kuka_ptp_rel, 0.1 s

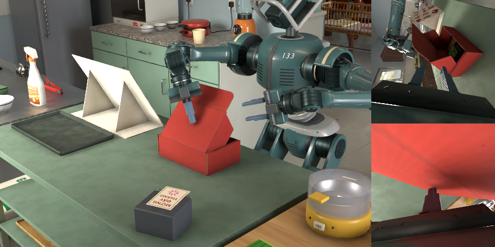R joints 98 16 -85 66 -72 79 1, 563 1 157, 4 41 -91, -76 60 24, 0. L joints 82 75 -80 115 -37 34 26, 469 166 202, 37 -88 -29, 0 31 -95, 38. Torso joints 341. Base. Camera 1693 1220 777, -63 -69 -36, -73 68 -3

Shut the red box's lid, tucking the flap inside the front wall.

R: PTP_REL {A1 0.00, A2 0.02, A3 0.00, A4 0.05, A5 -0.01, A6 -0.02, A7 0.02}
L: PTP_REL {A1 -1.18, A2 -1.86, A3 0.66, A4 -3.10, A5 5.72, A6 3.92, A7 1.37}
L: GRIP(39.3)
